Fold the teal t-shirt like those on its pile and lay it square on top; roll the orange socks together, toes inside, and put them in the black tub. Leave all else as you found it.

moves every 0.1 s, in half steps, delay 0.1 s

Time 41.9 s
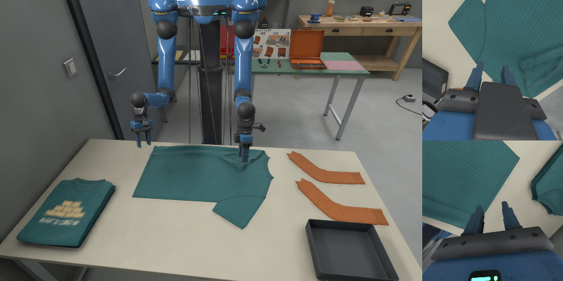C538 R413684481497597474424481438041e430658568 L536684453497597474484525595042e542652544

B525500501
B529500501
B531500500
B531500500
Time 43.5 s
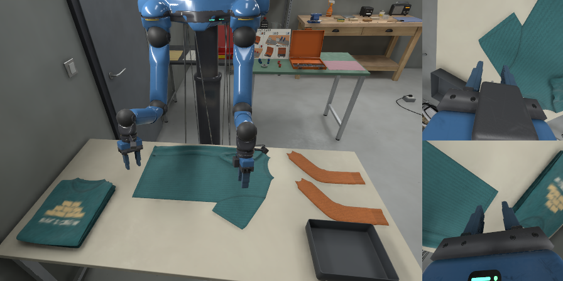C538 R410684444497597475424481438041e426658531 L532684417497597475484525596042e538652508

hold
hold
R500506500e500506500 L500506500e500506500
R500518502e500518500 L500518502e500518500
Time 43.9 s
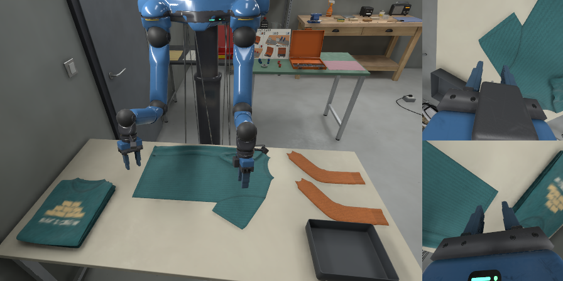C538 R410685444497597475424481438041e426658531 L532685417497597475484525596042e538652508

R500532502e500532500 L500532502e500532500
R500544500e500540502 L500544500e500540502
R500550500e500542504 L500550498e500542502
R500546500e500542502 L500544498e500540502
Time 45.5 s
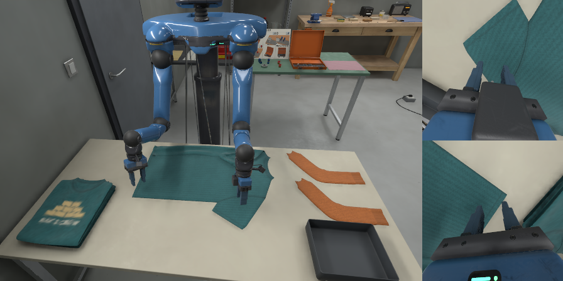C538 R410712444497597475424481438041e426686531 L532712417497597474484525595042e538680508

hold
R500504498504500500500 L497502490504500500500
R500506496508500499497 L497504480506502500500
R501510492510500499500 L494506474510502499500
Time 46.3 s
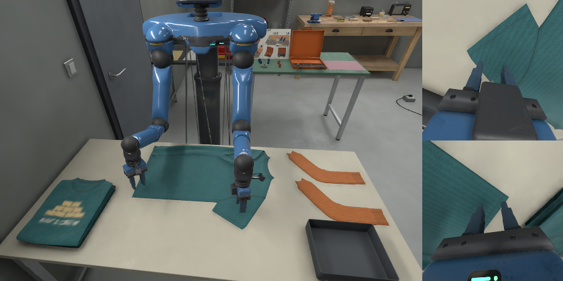C538 R410716442498599486424490436038e426683525 L531715408498599486486514598042e537672497

R499522492516500499500 L494522468514504499500
R500524496512500499497 L496524474512502497500
R500522498508500499497 L496524478510500497500
R500520498506500500497 L497524482508500499500
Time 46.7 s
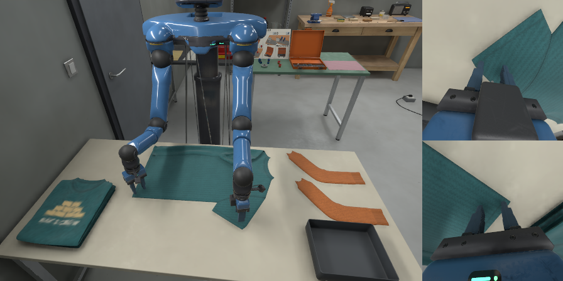C538 R410721440500600497423498436038e425679519 L529721402500600497488503599039e536658485

R500514498506500500500 L499518488506500500500
R500508500 L502510496
hold
hold
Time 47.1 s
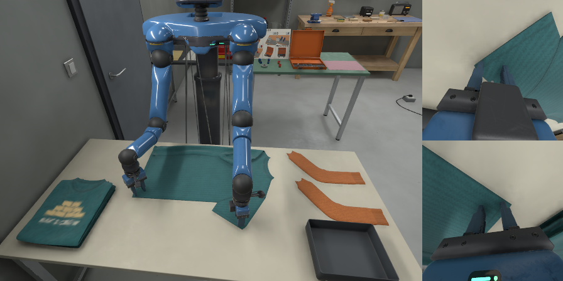C538 R410724440500600500423500436035e424677517 L529724400500600500488500599039e535646477

hold
hold
hold
R500502500 L500502500
L500504500
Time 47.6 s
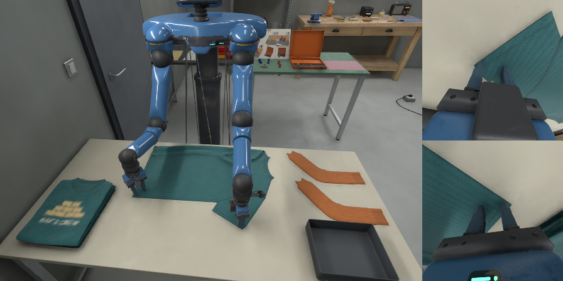C538 R410724440500600500423500436035e424677517 L529724400500600500488500599039e535646477

R500502500 L500504502
R500502500 L500504502
R500504500 L500506500
R500506500 L500506500
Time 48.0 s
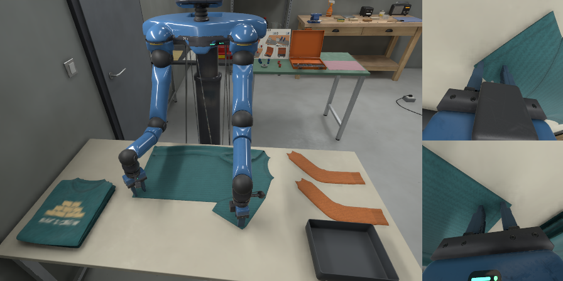C538 R410724440500600500423500436035e424677517 L529725400500600500488500599039e535646477

R500506502500500500494 L500506502500500500493
R502508502 L498506504
R504508504500500500490 L498506506502500500490
R504506506 L499506508502500500492
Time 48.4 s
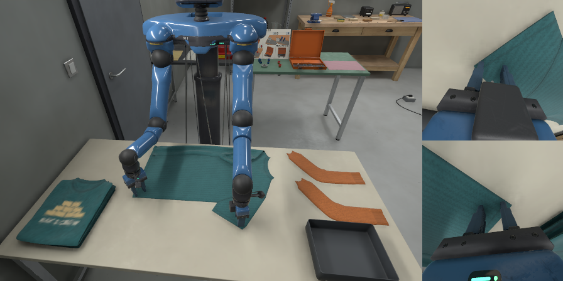C538 R410725440500600500423500436030e424678517 L529725400500600500488500599033e535646477

R504506504502500500492 L499506508500500500490
R504508504 L499508508
R504508506500500498494 L501508508502500500493
R506508506 L501506508
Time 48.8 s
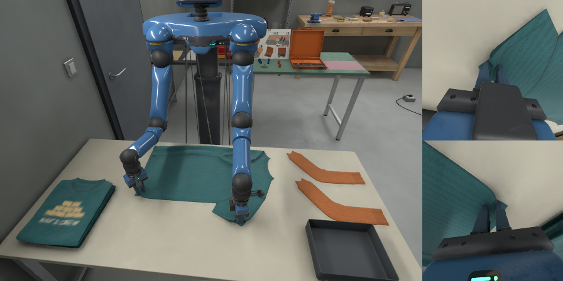C538 R410725440500600500423500436017e425678518 L529725401500600499488501599020e535650479

R506506504502500500496 L499506508502500500495
R506506506 L499508508
R504506506500500500495 L499508508500500500495
R504506504 L501506508
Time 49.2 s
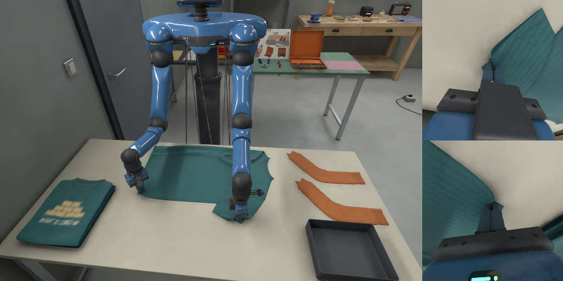C538 R411725441500600500423500436005e425679519 L529725402500600500488500599006e535652481

R504506504 L501506508
hold
hold
L500508502
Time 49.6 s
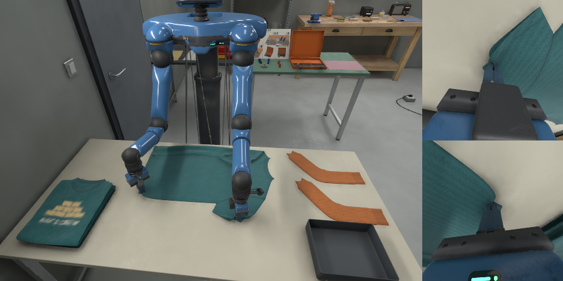C538 R412725442500600499423499436002e426679520 L529725403500600499488501599003e535655482

hold
hold
R502502502500494500500 L500498502500502500500
R502498502500490500500 L500486504496504500500
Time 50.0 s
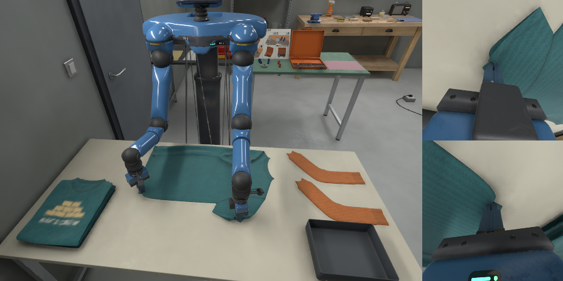C538 R412725442500600499423499436002e426679520 L529725403500600499488501599003e535655482

R502494502498488500500 L500476504492504501500
R500490502494488500500 L500470506492504501500
R500488504492488501500 L501466508490504501500
R500486504492486501500 L501464510488504501500
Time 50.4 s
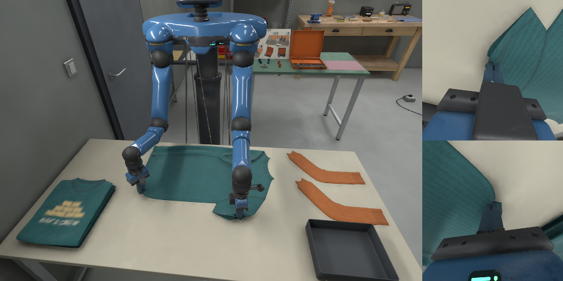C538 R412723442500600497429497429002e426680521 L529719404499600494491506599003e536661487

R500486504494484500500 L501462514488504501500
R500486506494482500500 L503460516488504501500
R501484508492480501500 L504460522486506501500
R501484508490480501500 L504458528484506501500
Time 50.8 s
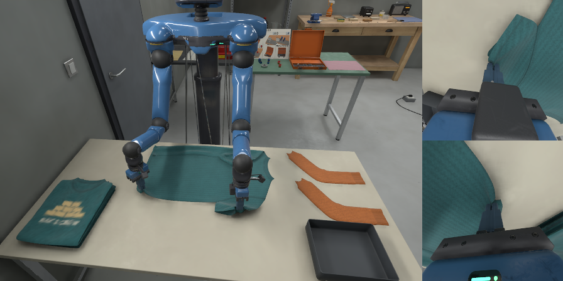C538 R412720443500600491439493421002e426682524 L529711407498599484494516599003e536668494

R501484512490480501500 L503456534484506501500
R501482514490480501500 L503456538484506501500
R501484514490478501500 L505460544486508499500
R501486516490476501500 L508462548488508499500
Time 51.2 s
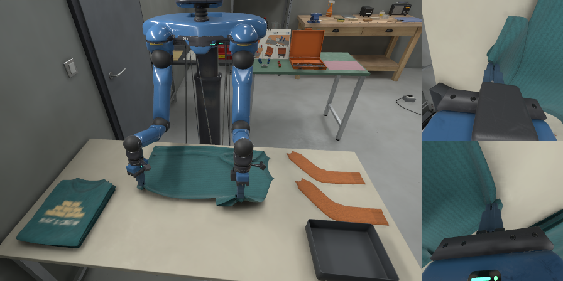C538 R413716446501599484452486413002e426685529 L530701415496596472499528596003e537676503

R501488518488476501500 L508464554490506499500
R502486520488476501500 L507466560490506499500
R502488522490476501500 L507472566488508499500
R502490524490474501500 L507476570488508499500
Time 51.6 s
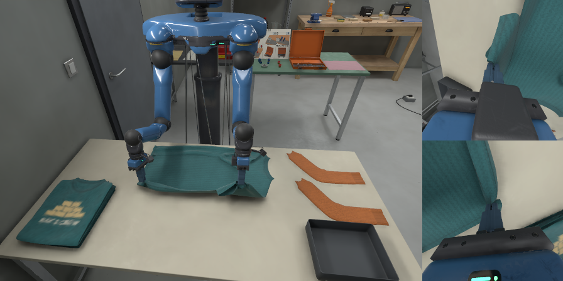C538 R413713450504597476469478408002e427687535 L532693428495593463504537593003e538683513

R502492524490474501500 L509482571488506499500
R504494524492476501500 L510488573490506497500
R504496526492476503500 L510494573492508497500
R504498526492474503500 L510500573494508496500
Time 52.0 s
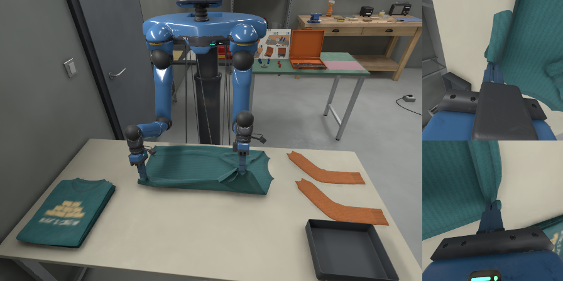C538 R413712455509595470487471405002e427690542 L534690444495589455510545589003e540689528

R502500526492474501500 L510506573496508498500
R502502524492474501500 L508512574496506498500
R502506524494476500500 L507518570494506496500
R502506524494476500500 L509522566494506496500
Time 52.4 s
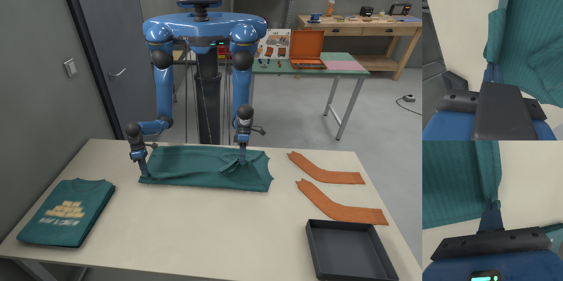C538 R414712461514593466506465406002e428692549 L536691460494587452515549586003e541693545

R502508522492476501500 L509526562496506496500
R503508520492478503500 L506530558496506496500
R503510518492480503500 L506532552496506496500
R501510518492480501500 L506534548494506496500
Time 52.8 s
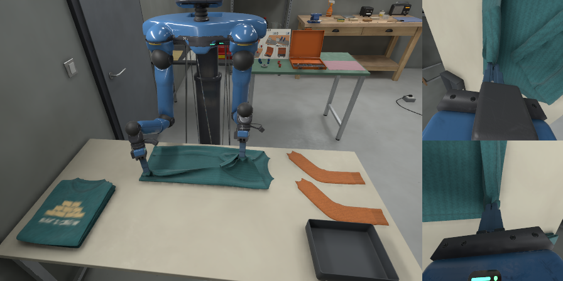C538 R415714465519591464523460411002e429693554 L537697473494586449520551583003e541694566

R501512516492480501500 L505536542494506496500
R501512514494480500500 L505536536496506498500
R501512512494482500500 L504534530496506498500
R501512510494484500500 L502536526496504496500
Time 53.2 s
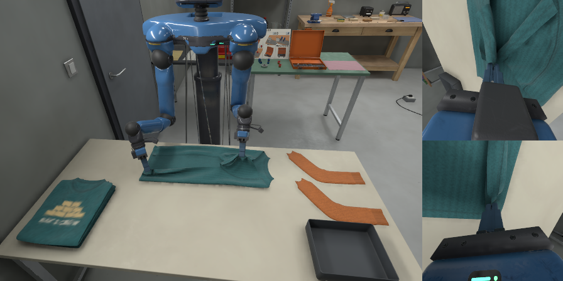C538 R415717469524590463536456418002e430693559 L539705482493584446525554580003e541690584

R501512508494484500500 L502534522496504496500
R500510506494486500500 L503532520496504498500
R500510506496488500500 L503530516496502498500
R500510506496488500500 L501528512498502498500
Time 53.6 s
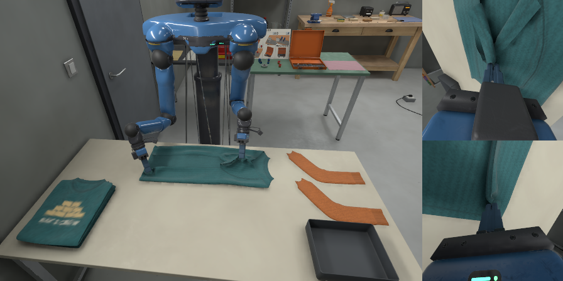C538 R415719470528588461545452424002e431694561 L539713487493582444528556578003e539685596

R500508504496490500500 L501524508498504498500
R500506502496492500500 L500520506
R500504502498494500500 L500512504
hold
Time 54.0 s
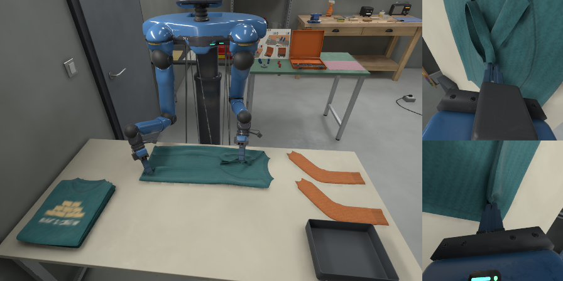C538 R415721471531587461550450429002e431694562 L539718488493581443530557577003e539683600

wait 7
R500498500500500500510 L500498500500500500510
R500498500500500500516 L500498500500500500515
R500496500 L500498502
R500496500500500500524 L500496502500500500523
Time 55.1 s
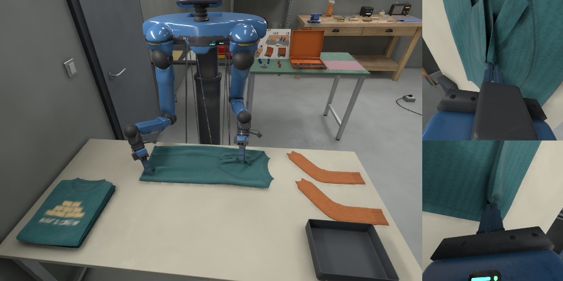C538 R415721471531587461551451429003e431694562 L539718488493582443530557577004e539683601

hold
R500498500500500500512 L498496500500500500511
hold
R500496500 L500498502
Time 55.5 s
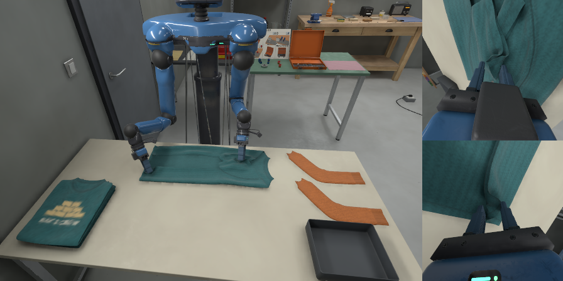C538 R415720471531587461551451429035e431694562 L539717488493582443530557577035e539683601

L500498502
hold
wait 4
R500502500
Re502492504 L500500500e500490502
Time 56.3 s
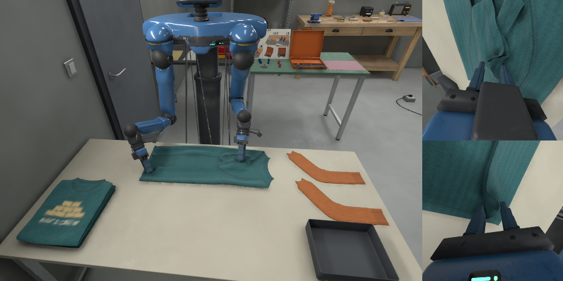C538 R415720471531587461551451429035e431694562 L539717489493582443530557577035e539683601

Re502484506 L500502500e500482504
Re502478506 L500502500e500476506
Re505476508 Le500472506
Re505470508 Le500468506
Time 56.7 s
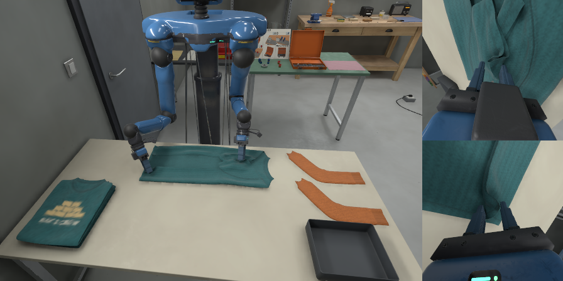C538 R415720471531587461551451429035e431691563 L539717489493582443530557577035e539679601

Re505466508 Le500464504
Re505464508 Le500460504
Re505460508 Le500458504
Re502460506 Le500458502
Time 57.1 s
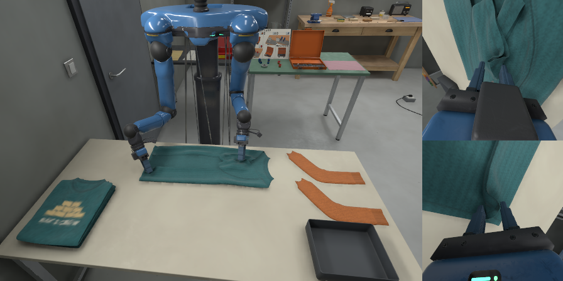C538 R415720471531587461551451429035e432683564 L539717489493582443530557577035e539672602

Re502460506 Le500460500
Re502460504 Le500460500
Re502460504 Le500460498
Re502460502 Le500460498
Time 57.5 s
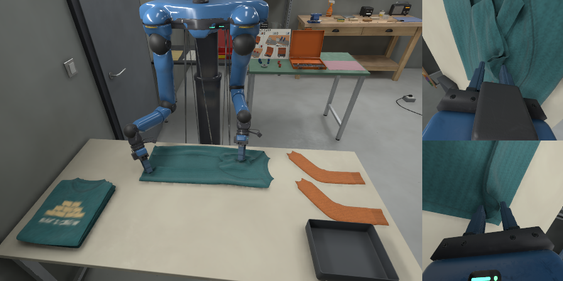C538 R415720471531587461551451429035e432675565 L539717489493582443530557577035e539663602

Re500462502 Le502464496
Re500466500 L500498500e502468496
Re500470500 Le500472496
Re500476500 Le500478498
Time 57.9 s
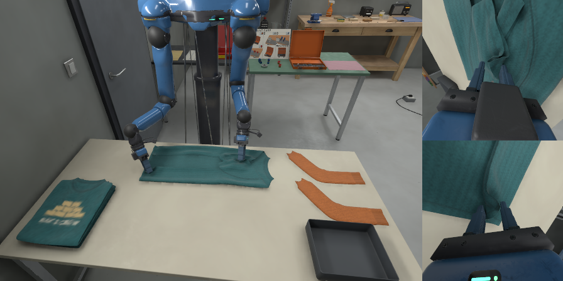C538 R415720471531587461551451429035e432666565 L539717489493582443530557577035e539655601

R500498500e500482500 Le500482498
Re500486500 L500498500
R500496500
R500498500
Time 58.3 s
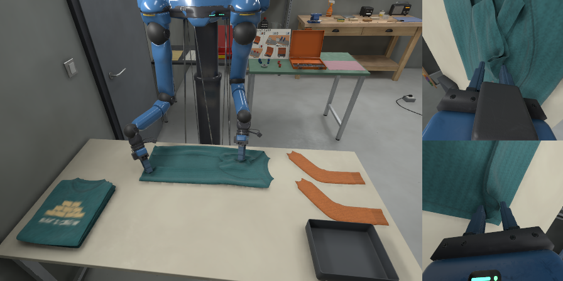C538 R415720471531587461551451429035e432662565 L539717489493582443530557577035e539651600

hold
hold
hold
R500500502508502505497 L500500496512500499503
R498502504517502513500 L497502492524498498505
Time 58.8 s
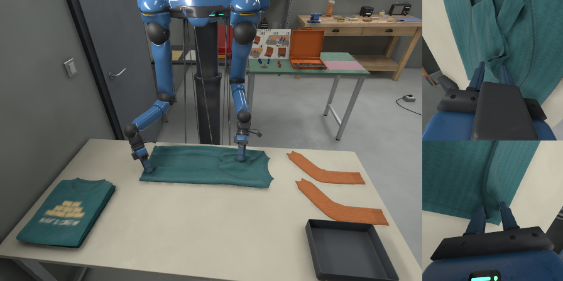C538 R415720471530587462551451429035e432662565 L539717489493582444530556577035e539651600

R498502506521504516495 L497502490530498496500
R496502506523504518500 L498504494534498495506
R495502510523504518500 L498504498536498497500
R493502515523506516494 L498502504536498497500
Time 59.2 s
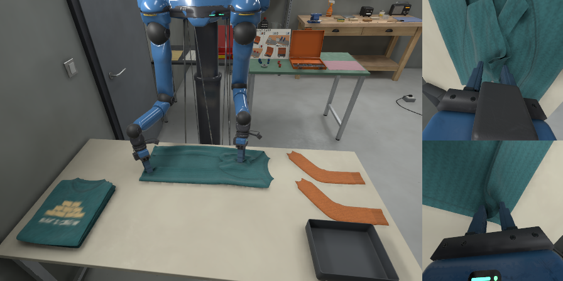C538 R414721473518595476554470421030e432661562 L538718487496593464530536588041e542656590

R492502521521506514500 L499502518534500495500
R490504525519504513497 L500506530532504496500
R486504527517504511500 L501506536528506496497
R484500529515506511500 L501502538522504496500
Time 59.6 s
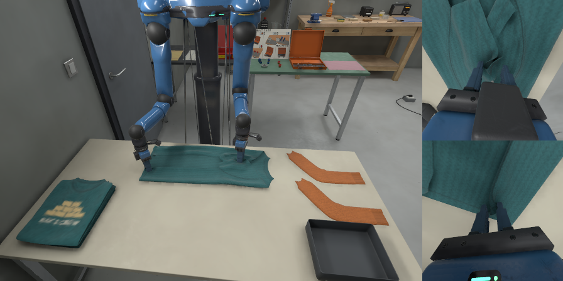C538 R412722477507599491553489416021e431661559 L538719492499599488532512594041e542659579

R482500531511506509500 L501500542514504499500
R480500532508504505500 L501498542508504499500
R480498532506504504500 L501498542506504500500
R482498527504504504503 L501498538506504500500
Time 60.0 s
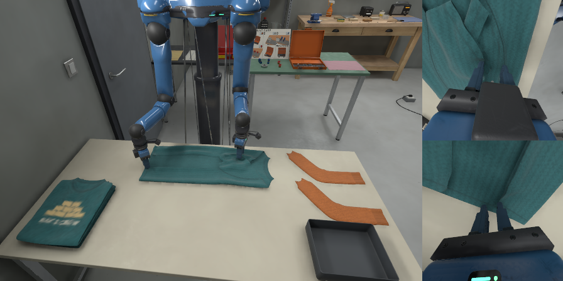C538 R408722484501600499550498413021e432661561 L539719501500600498535502594038e542658581

R489500517 L502500524
hold
L500500500
hold
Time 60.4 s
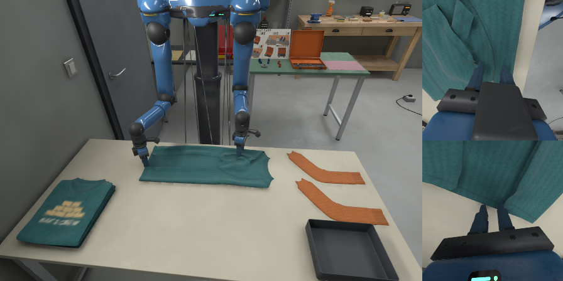C538 R407722487500600500548500412024e432661563 L539719505500600500536500593038e543657585

hold
hold
R504482498 L500496500
R508464493500500500503 L498492500500502500503
R514456493 L496490500500504500500
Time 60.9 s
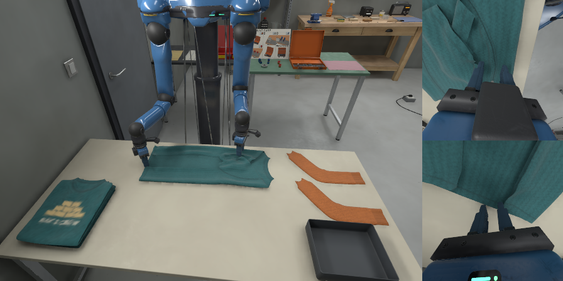C538 R407720487500600500548500413024e432661563 L539718505500600500536500593038e543657585

R517456491500500500505 L496488502500504500500
R523462488 L496486502500504500500
R529470484500502500507 L496486502500506500500
R541476481 L494486502500506500500
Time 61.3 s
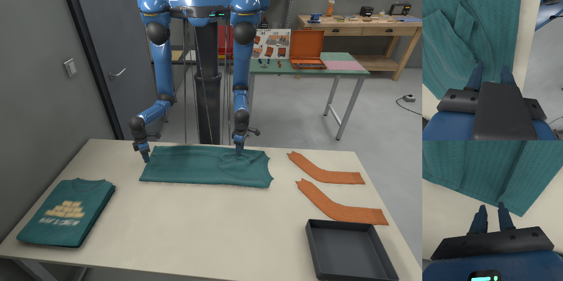C538 R411711485500600500548500412029e432661561 L538716505500600500539500592041e543657585

R550478476 L492484503500506500500
R562482471 L492486503500506500500
R574484468500500498504 L492488505500506500500
R586484465 L490488505500508500500
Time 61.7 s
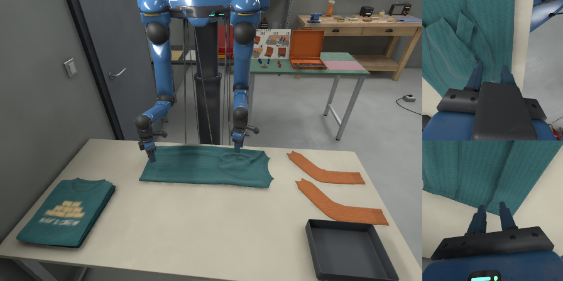C538 R422706479499600500548500412031e433661558 L536713506500600500544500590041e544657585

R592486465500502500503 L488490505500508500500
R596490467 L486490505500508500500
R596492469 L486490505500508500500
R592494471500500498500 L486490507500506500500
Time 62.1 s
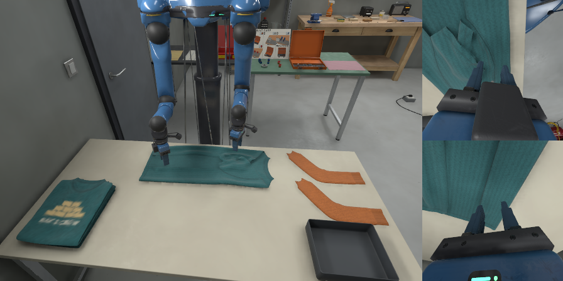C538 R441703472499600500547500412038e436660550 L534710507501600499549500587041e546657586

R588498475498500496500 L484492507500506500500
R585500478 L483492507500508502500
R583500480496502496503 L483492507500508502500
R581500482496502496500 L483494507500508500500
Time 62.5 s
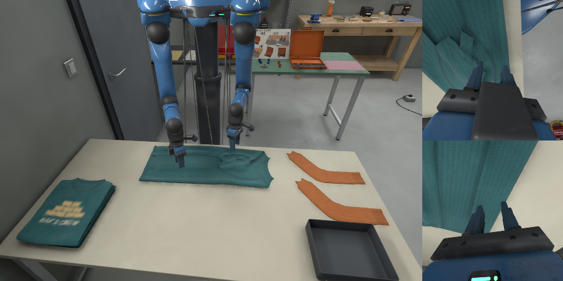C538 R461703466500600499547499412038e441658543 L530709508500600499554500584041e548657586

R577500482496500498500 L483494507502508500500
R571502485496500498500 L483496507502506500500
R567504487496500496500 L482496505500506500500
R563502487496500496500 L484496507
